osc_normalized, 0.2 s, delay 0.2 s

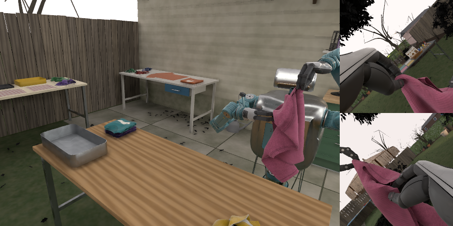R 572 46 1258, -32 95 7, 94 31 12, 0, tips 16 41 122, 21 56 124, 4 57 124. L 581 120 1392, 56 -14 -82, -79 20 -58, 0, tips 15 -41 122, 21 -56 125, 4 -55 124. Base. Camera 1528 270 1576, -72 -61 -34, -65 76 2

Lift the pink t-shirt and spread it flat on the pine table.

[0.000, -0.058, 0.075, -0.093, -0.205, 0.042, 0.99, 0.000, 0.000, 0.000, 0.000, 0.000, 0.000, 0.000, 0.000, 0.000, -0.007, 0.013, -0.023, 0.000, 0.000, 0.000, 1.00, 0.000, 0.000, 0.000, 0.000, 0.000, 0.000, 0.000, 0.000, 0.000, 0.000, 0.000, 0.000]
